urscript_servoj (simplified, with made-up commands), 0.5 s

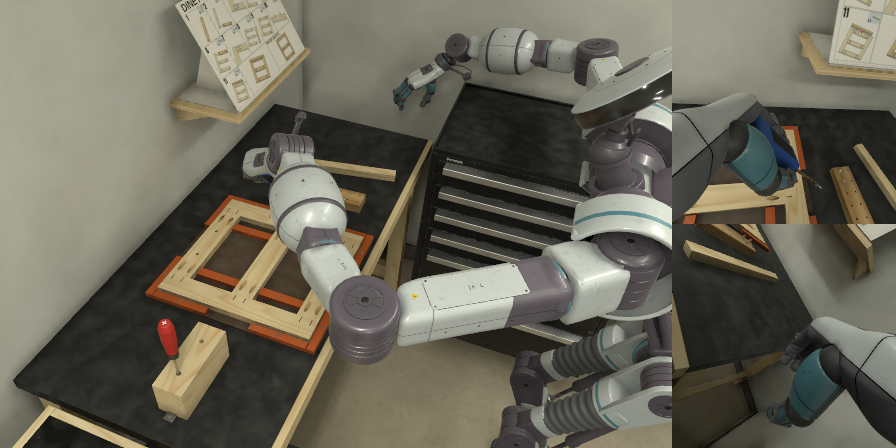R joints 103 82 -88 72 127 -45 -72, 710 -736 82, 22 -12 -97, 76 64 9, 65, tips 21 15 153, 30 100 155, 6 100 155. L joints 113 40 -82 94 72 -54 82, 861 28 245, -3 -62 -79, -98 -16 16, 35, tips 20 -30 153, 29 -86 155, 7 -85 153. Torso joints 443. Base. Camera 283 1099 1154, 27 -70 -66, -92 -38 3
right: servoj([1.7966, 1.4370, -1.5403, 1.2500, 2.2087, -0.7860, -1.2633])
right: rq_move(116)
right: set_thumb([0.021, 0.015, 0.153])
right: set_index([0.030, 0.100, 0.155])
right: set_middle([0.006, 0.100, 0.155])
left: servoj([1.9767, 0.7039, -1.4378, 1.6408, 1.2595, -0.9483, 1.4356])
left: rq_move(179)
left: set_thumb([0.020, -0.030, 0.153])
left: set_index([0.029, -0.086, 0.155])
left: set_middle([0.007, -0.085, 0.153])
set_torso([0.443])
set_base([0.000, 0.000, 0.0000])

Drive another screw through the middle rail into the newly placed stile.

right: set_middle([0.006, 0.101, 0.155])
left: servoj([1.7191, 0.9361, -1.3092, 1.5806, 1.6410, -0.6438, 1.1900])
left: rq_move(212)
left: set_thumb([0.023, -0.068, 0.140])
left: set_index([0.029, -0.063, 0.148])
left: set_middle([0.007, -0.069, 0.147])
set_base([0.000, 0.000, -0.0002])
